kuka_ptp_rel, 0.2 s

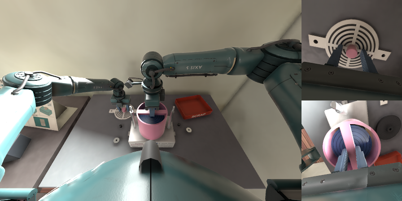R joints 98 17 -95 106 -83 86 -2, 380 -6 212, -1 -1 -100, 100 -1 -1, 20. L joints 85 26 -117 69 -83 61 42, 543 183 21, 0 0 -100, 0 -100 0, 46. Torso joints 428. Base. Head 0 46. Camera 110 0 557, 70 0 -72, 0 -100 0

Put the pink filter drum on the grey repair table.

R: PTP_REL {A1 1.85, A2 0.09, A3 1.85, A4 -0.19, A5 2.30, A6 1.90, A7 -0.13}
R: GRIP(0.7)
L: PTP_REL {A1 0.08, A2 0.11, A3 -0.03, A4 0.26, A5 -0.09, A6 -0.05, A7 0.16}
